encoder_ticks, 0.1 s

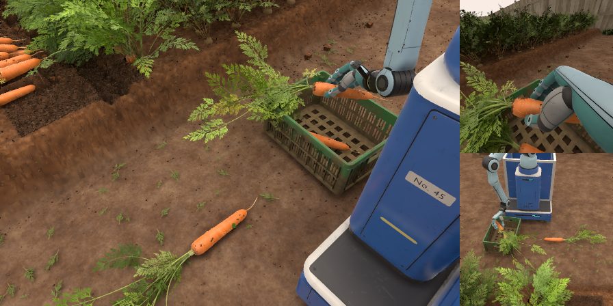R joints 43 61 56 82 -18 -75 43, 689 -261 237, 60 24 -76, 49 -87 11, 36, tips 17 18 148, 25 71 150, 5 72 149, -15 70 145, -34 68 130. Camera 220 560 915, 52 -41 -75, -65 -76 -4
2542,2744,2680,2976,1847,1199,2535,36,17,18,148,25,71,150,5,72,149,-15,70,145,-34,68,130

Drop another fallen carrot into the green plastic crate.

2540,2826,2667,2901,1849,1204,2537,21,17,50,141,24,54,144,5,63,145,-15,68,145,-32,67,130
